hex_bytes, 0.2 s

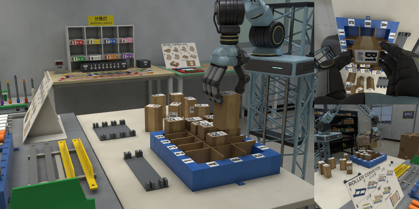R 238 257 1133, 0 100 2, -93 0 -37, 68, tips 0 -47 176, 30 44 178, 0 44 178, -30 44 178. Camera 548, 0 25 97, 100 2 0

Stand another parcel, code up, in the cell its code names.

8998068C47FF7FF835A58800800800800800800800800800800800800
